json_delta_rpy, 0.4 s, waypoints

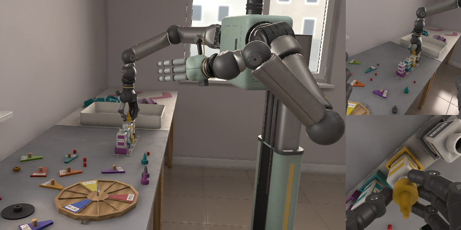R 501 -460 140, 0 0 -100, -77 -63 0, 27, tips 0 -21 145, 23 14 145, 0 24 147, -23 14 145. L 379 225 463, 33 -93 -16, -94 -34 4, 126, tips 0 76 145, 23 -74 147, 0 -74 147, -23 -74 147. Base. Camera 630 1355 585, -19 -95 -23, -98 19 4

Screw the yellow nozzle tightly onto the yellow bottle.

{"right": {"position": {"x": 1.6, "y": -2.3, "z": -2.0}, "rotation": {"roll": 0.1, "pitch": 0.0, "yaw": -51.1}, "grip": 0.09, "thumb": {"thumb_x": 0.0, "thumb_y": 6.7, "thumb_z": -1.7}, "index": {"index_x": 0.0, "index_y": -0.6, "index_z": -0.1}, "middle": {"middle_x": 0.0, "middle_y": -9.4, "middle_z": -2.1}, "ring": {"ring_x": 0.0, "ring_y": -0.6, "ring_z": -0.1}}, "left": {"position": {"x": -0.4, "y": 0.2, "z": -0.3}}, "base": {"forward": 0.1, "left": 0.2, "turn_left": 0.0}}
